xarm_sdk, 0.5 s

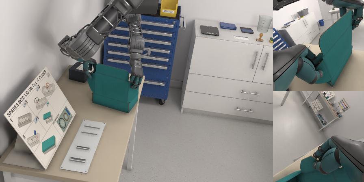R -3 167 172, 25 3 -97, -7 100 2, 0, tips 19 40 124, 29 52 125, 8 51 124, -10 43 56. L 205 35 161, -11 24 -96, 90 43 0, 0, tips 17 -43 121, 22 -57 124, 5 -53 123, -10 -43 55. Base. Camera 351 1560 1017, -22 -83 -52, -97 21 9
right.set_servo_cartesian([-3.2, 166.6, 171.8, 179.0, 14.3, -176.4])
right.set_gripper_position(0)
right.move_thumb(19.3, 39.5, 123.7)
right.move_index(29.0, 52.4, 125.4)
right.move_middle(7.9, 50.7, 123.8)
right.move_ring(-9.8, 43.0, 56.0)
left.set_servo_cartesian([205.3, 35.0, 161.5, -179.9, -15.2, 115.2])
left.set_gripper_position(0)
left.move_thumb(17.1, -42.8, 121.4)
left.move_index(22.0, -56.9, 124.2)
left.move_middle(5.2, -53.0, 122.5)
left.move_ring(-10.0, -43.2, 55.5)
base.move(0.0, 0.0, 0.0)

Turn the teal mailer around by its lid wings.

right.set_servo_cartesian([0.3, 155.2, 171.5, 178.9, 14.4, -155.2])
right.move_thumb(18.3, 67.6, 109.6)
right.move_index(20.0, 36.7, 118.2)
right.move_middle(4.9, 42.7, 118.8)
right.move_ring(-9.8, 42.6, 56.0)
left.set_servo_cartesian([194.7, 32.6, 160.9, -180.1, -15.3, 95.6])
left.move_thumb(18.2, -64.3, 110.7)
left.move_index(20.6, -44.1, 118.7)
left.move_middle(5.4, -47.2, 119.6)
left.move_ring(-9.9, -42.8, 55.8)
base.move(0.0, -0.1, 0.0)
